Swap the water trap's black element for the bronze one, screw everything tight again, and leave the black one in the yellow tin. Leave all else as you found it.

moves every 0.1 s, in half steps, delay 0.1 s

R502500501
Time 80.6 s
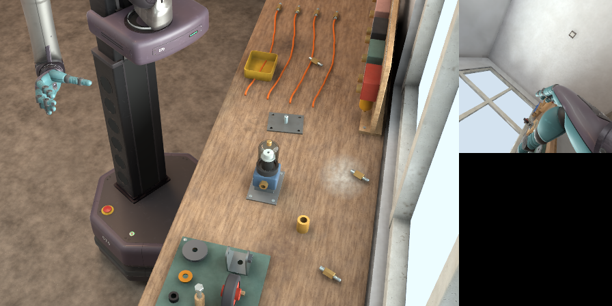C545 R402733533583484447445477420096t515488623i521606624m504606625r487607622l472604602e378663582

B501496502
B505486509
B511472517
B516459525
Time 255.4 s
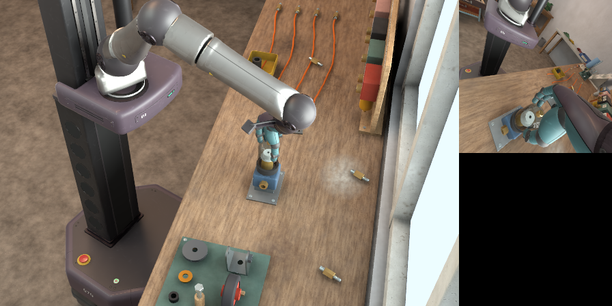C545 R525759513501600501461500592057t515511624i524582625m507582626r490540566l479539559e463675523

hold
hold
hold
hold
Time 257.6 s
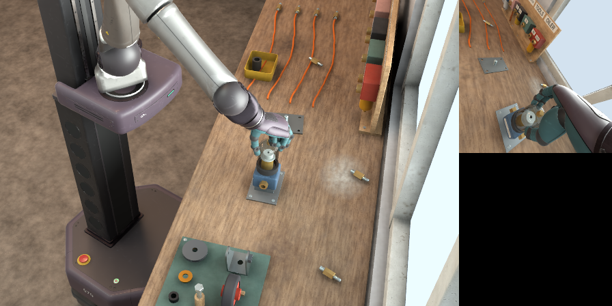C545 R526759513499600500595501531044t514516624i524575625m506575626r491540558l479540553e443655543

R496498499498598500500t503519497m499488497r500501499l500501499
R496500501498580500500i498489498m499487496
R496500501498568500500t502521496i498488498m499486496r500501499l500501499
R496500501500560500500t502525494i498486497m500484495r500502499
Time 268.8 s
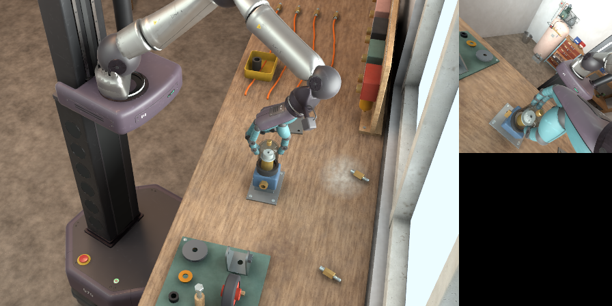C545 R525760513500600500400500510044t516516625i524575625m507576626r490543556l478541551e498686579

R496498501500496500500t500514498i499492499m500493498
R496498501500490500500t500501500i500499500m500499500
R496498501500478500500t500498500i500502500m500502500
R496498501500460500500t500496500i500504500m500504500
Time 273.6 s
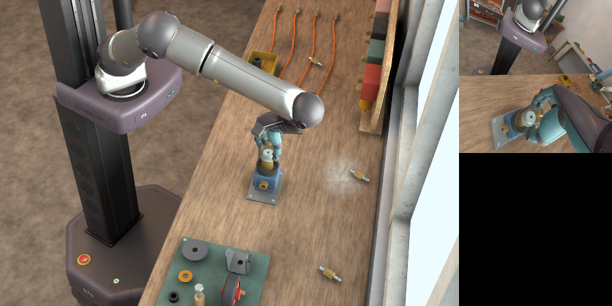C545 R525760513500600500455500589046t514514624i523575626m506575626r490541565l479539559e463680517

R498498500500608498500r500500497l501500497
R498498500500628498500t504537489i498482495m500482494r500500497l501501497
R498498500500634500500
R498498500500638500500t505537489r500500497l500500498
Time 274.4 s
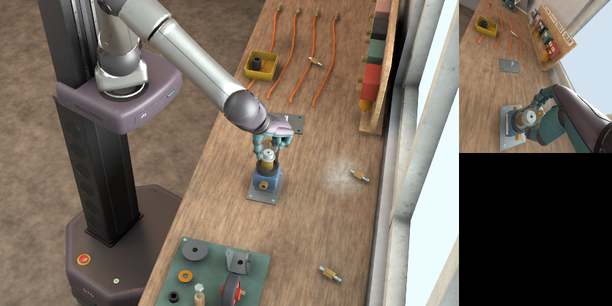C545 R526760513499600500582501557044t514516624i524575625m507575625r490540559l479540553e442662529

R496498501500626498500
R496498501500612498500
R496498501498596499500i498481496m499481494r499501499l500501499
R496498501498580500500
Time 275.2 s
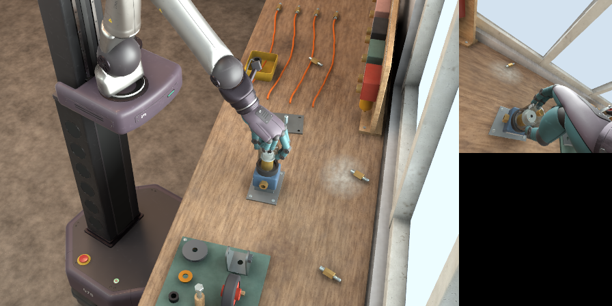C545 R526760513500600501585501447044t513517624i524575626m507576626r490543556l478541551e445651562

R497498503500552500500t507534491
R496498501500554500500e539506569
R496500501499560502500
R496500501499564502500t510532491i497482496m498481494
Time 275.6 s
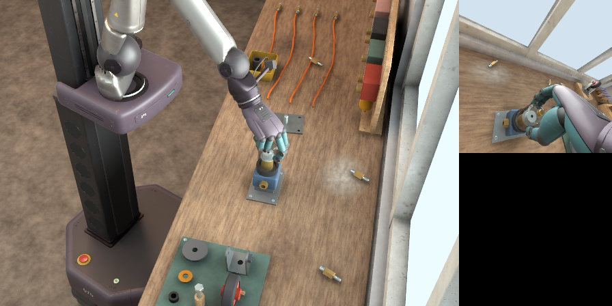C545 R526760513501600501568501427044t511517624i525575626m507576626r490543556l478541551e450651571

R494498501499564502500
R494498499499556502500t512532492i497483496
R491498498499538502500t514531492e527514535
Re514508515
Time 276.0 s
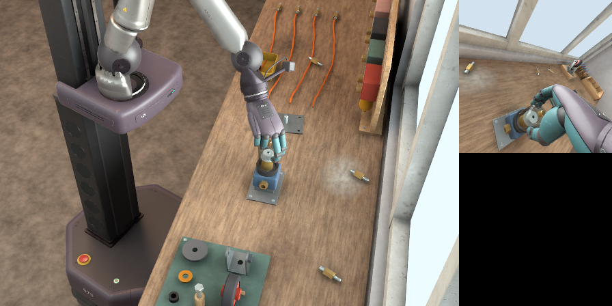C545 R527760513501600501539500408043t509517624i525573625m508578626r490543556l478541551e459655584

hold
R487498497500508502500t516530492i496486496m498479493
hold
Rt518530492
Rt513523496i497489498m498484496
Rt504508499i499496499m499494499
R489496497t499499500i500501500m500501500
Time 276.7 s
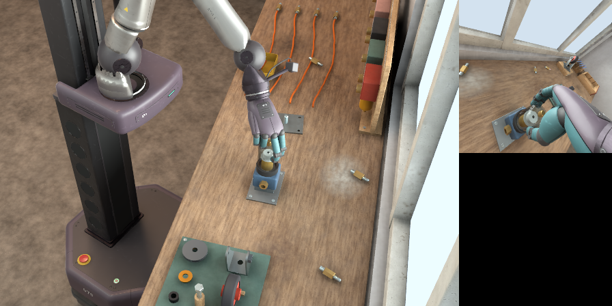C545 R527760513501600501537500407044t511517624i525573625m509578626r490543556l478541551e459655584

R489496497t499497500i500503500m499503500
R494490499t498495500i500504500m500505500
R496466501500498502500t501484499i499515499m499515499r500499504l500500503
R496438499502494500500t503483500i499521499m499515499r500499503l500499503
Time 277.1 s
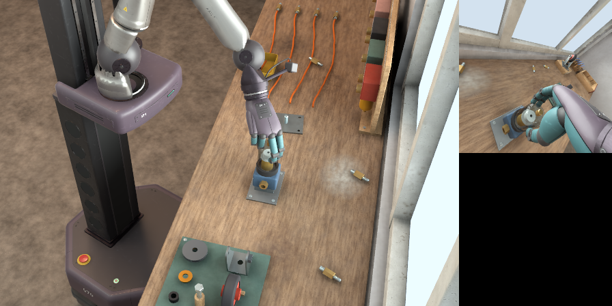C545 R525760513500600501535500406051t510514624i526578626m508581626r490543556l478541551e459655584

R483422488514486490500t504488500i498516499m498510499r500498507l501498506e419470462
R467420473528480479500t503496500i498505500r500499504l500499504e402470446
R456430461536476469500t502500500l500500503e406474443
R450450455534480463500i500498501r500500502l500500502e425484453
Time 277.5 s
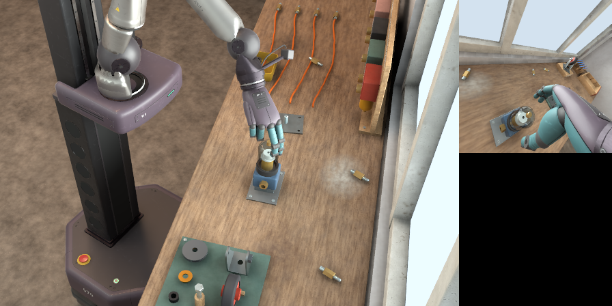C545 R523749512504600508541505409082t514499624i524597625m507595625r490541562l478540556e447650579

R447472453531486459500r500500502
R445490454529490460500i500499500r500500502
R443494450526494455500r500500502l501500501
R435494446520498448500
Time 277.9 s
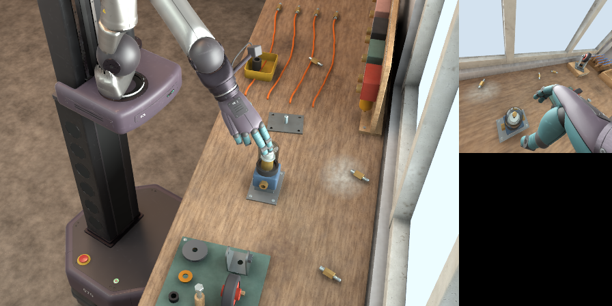C545 R515742504527591530552513416081t515499624i524594626m506595625r490541564l478540558e437648570

R428494439514502441500
R427494437514502441500l500499501
R433494438517500444500
R452494454515498459500
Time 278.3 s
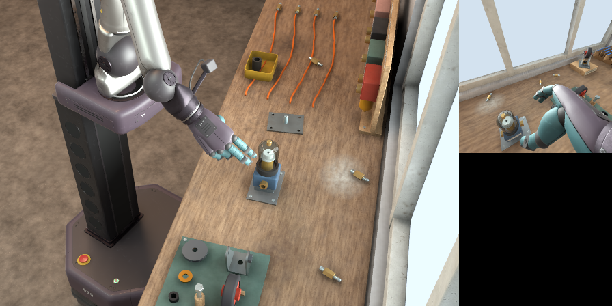C545 R505741497551577538555505416081t515499624i524594625m506595625r490541565l479539559e439649565

hold
R490496494502498491500
hold
hold
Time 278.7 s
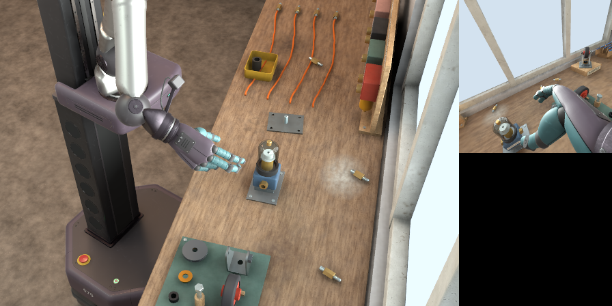C545 R500740491563564543556500417081t515499624i524594625m506595625r490541566l479539560e444651556

hold
R498500500
hold
hold
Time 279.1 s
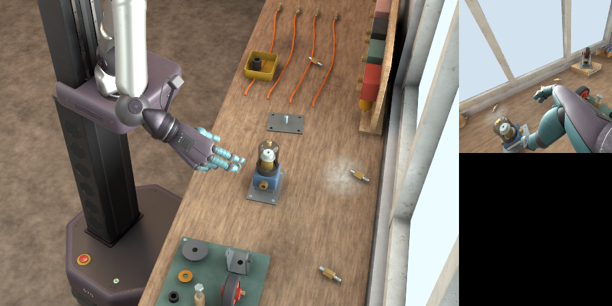C545 R500740491563564543556500417081t515499624i524594625m506595625r490541566l479539560e444652556

hold
hold
hold
hold
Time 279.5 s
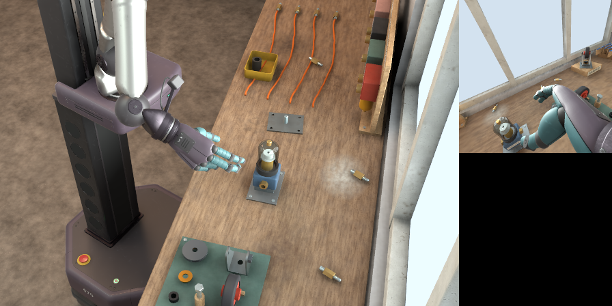C545 R500740491563564543556500417081t515499624i524594625m506595625r490541566l479539560e444652556

done
